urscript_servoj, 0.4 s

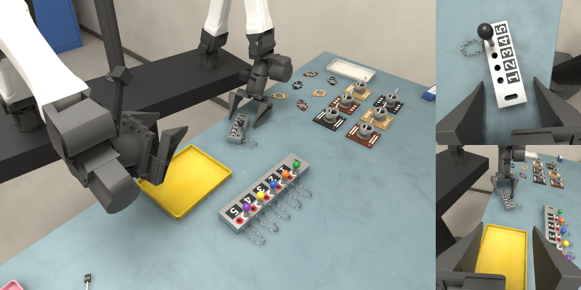R joints 7 39 79 76 26 71, 427 -84 201, -21 88 -43, 96 26 6, 75. L joints -8 11 148 10 59 110, 342 215 20, 23 -49 -84, -90 -43 1, 75. Camera 835 -305 565, -56 48 -68, 62 78 4
servoj([0.1191, 0.6749, 1.3714, 1.3327, 0.4615, 1.2430]) # right
rq_move(0) # right
servoj([-0.1412, 0.1976, 2.5772, 0.1819, 1.0226, 1.9266]) # left
rq_move(0) # left

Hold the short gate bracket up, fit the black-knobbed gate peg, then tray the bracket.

servoj([-0.1417, 0.2055, 2.5782, 0.1728, 1.0226, 1.9265]) # left
rq_move(59) # left
